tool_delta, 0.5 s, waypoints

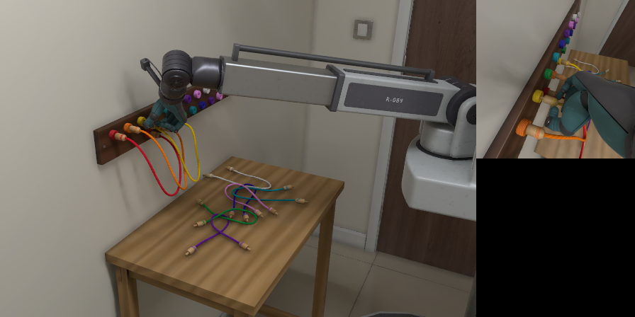R -222 478 1226, -61 79 -1, 43 33 84, 4, tips 17 31 103, 18 63 105, 6 37 87, -8 31 78, -18 32 70. Base. Camera 784, 0 42 91, 100 -1 0

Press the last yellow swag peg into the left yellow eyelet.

R500500500500500500496t500506500i500501500m500500501r500499500l500500500 B500500500
